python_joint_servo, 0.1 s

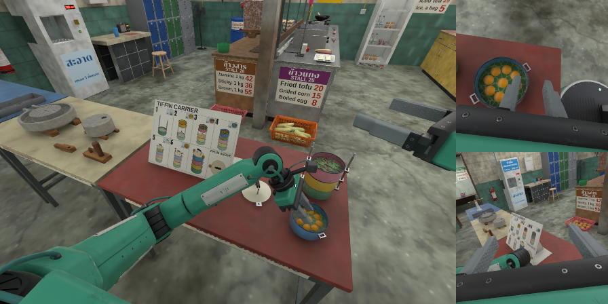R joints 45 32 -9 137 -115 69 16, 508 -126 484, 63 78 -7, 78 -63 -2, 110. L joints 44 14 -48 101 -109 83 -34, 527 -86 139, -8 -68 -73, -99 12 -1, 34. Torso joints 592. Base. Camera 136 27 644, 73 25 -63, 32 -95 0
right.servo_j([0.788, 0.560, -0.162, 2.390, -2.009, 1.201, 0.275])
right.gripper.move(0.110)
left.servo_j([0.772, 0.241, -0.833, 1.770, -1.910, 1.444, -0.587])
left.gripper.move(0.034)
torso.move(0.592)
base.move(0.000, 0.000, 0.000)

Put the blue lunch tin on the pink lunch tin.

left.servo_j([0.733, 0.214, -0.855, 1.725, -1.955, 1.405, -0.626])
